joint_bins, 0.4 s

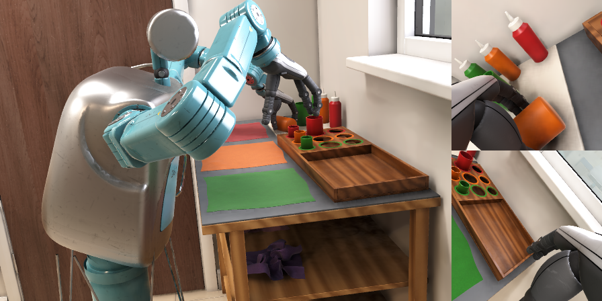R joints 136 58 -70 125 100 -86 42, 480 -180 218, 0 0 -100, 87 50 0, 96, tips 15 -12 123, 21 106 124, 4 106 125. L joints 40 111 -26 122 67 -55 73, 510 491 36, 1 -2 -100, -84 -55 0, 64, tips 15 -7 124, 21 -86 125, 4 -86 125. Torso joints 71. Base. Camera 405 -1194 442, -6 96 -28, 100 4 -9

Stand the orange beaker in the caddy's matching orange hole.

128 128 128 128 128 128 128 255 128 128 128 128 128 128 128 128 128 163 145 72 121 158 195 116 171 128 128 128 128 128 128 128 128 128 128 128 128 128
